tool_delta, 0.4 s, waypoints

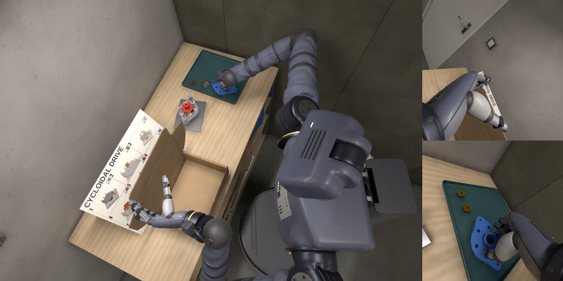R -68 1166 802, -1 100 3, -24 -3 97, 26, tips 15 18 124, 15 76 125, 6 43 74, -10 40 66, -21 39 59. L -254 749 180, -51 5 86, 82 -27 51, 96, tips 15 12 123, 21 -106 124, 4 -106 125, -13 -107 122, -28 -104 102. Base. Camera 1198, -10 91 40, 99 11 0

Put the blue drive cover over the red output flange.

R500500501500499499493t500505500i500495500m500500499r500499500l500500500 L500500501501500499500 B500500500
